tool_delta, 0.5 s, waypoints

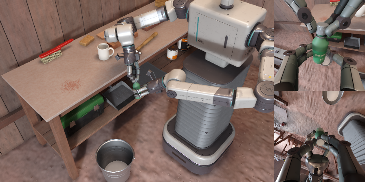R -19 855 976, 16 94 -31, 34 25 91, 9, tips 0 -13 145, 12 12 146, -12 14 146. L -4 915 954, -76 58 29, 47 19 86, 29, tips 0 24 145, 12 -22 146, -12 -22 146. Camera 1890, -1 69 72, 100 1 0

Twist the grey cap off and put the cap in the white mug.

R496501498500500381491t500527485i500480490m500476488 L501501500500500500485t500470486i500522491m500523492
